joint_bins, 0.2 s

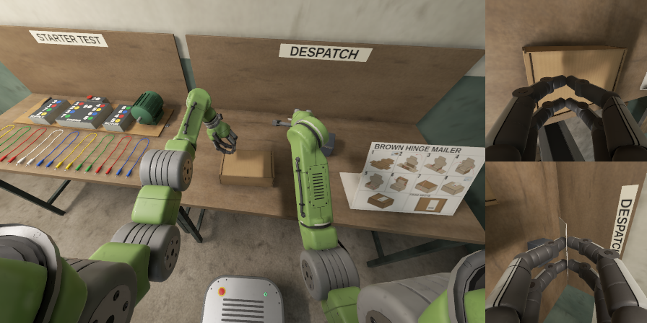R joints -10 -25 80 73 6 -86 42, 638 -176 1117, 84 -17 -52, 51 -9 86, 0, tips 18 -5 146, 18 7 147, -18 8 146, -18 -5 146. L joints -1 34 55 3 62 -114 129, 644 82 945, -3 -41 -91, -2 -91 41, 0, tips 18 6 146, 18 -7 146, -18 -7 146, -18 6 146. Torso joints 719. Base. Camera 109 4 1558, 60 3 -80, 5 -100 0

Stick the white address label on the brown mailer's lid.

109 122 131 131 124 120 138 0 128 128 128 128 128 128 128 128 128 128 128 128 128 128 128 128 128 128 128 0 128 128 128 128 128 128 128 128 128 128 128 128 128 128 128 128
